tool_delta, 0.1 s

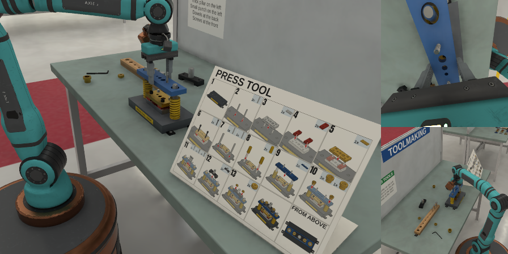R -90 415 1096, 0 100 0, -83 0 -56, 56. Base. Camera 1418, 1 48 88, 100 -3 0

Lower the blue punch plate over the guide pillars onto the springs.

R500500502500500500489 B500500500
